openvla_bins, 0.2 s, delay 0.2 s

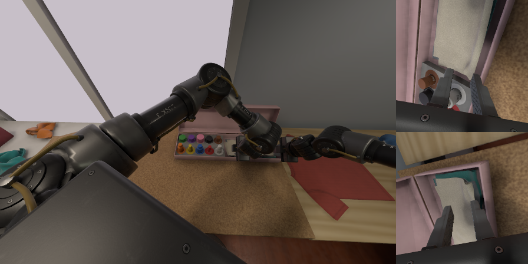R 405 97 683, 2 20 98, -3 98 -20, 27. L 203 93 689, 3 20 98, -3 98 -20, 27. Base. Head 30 47. Camera 1462, 0 -68 -73

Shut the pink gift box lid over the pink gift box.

127 127 117 117 128 128 63 128 127 117 117 128 128 63 128 128 128 128 128
